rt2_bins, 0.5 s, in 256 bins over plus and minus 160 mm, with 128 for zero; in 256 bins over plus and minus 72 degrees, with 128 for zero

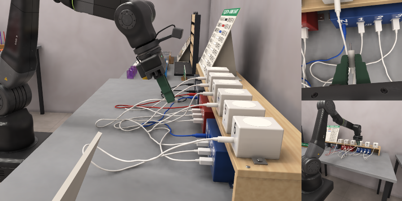R 629 -187 152, 44 0 -90, 0 -100 -1, 11. Base. Camera 642 -938 362, -8 96 -28, 100 9 1

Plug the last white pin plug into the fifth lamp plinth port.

0 181 60 120 128 128 128 236 128 128 128
